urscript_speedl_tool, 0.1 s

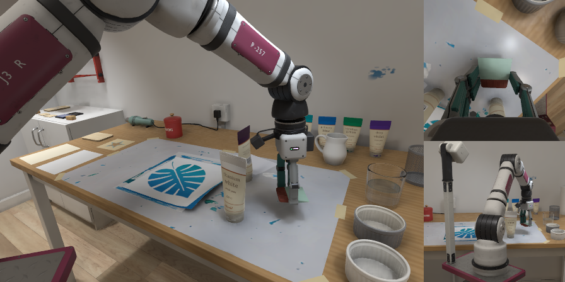R 164 313 512, 4 100 1, -7 1 -100, 60. Camera 387, -2 33 94, 100 7 0

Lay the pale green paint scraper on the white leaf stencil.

speedl(in_tool([-0.044, -0.071, -0.209, 0.15, 0.50, -0.29]), a=5)
rq_move(148)
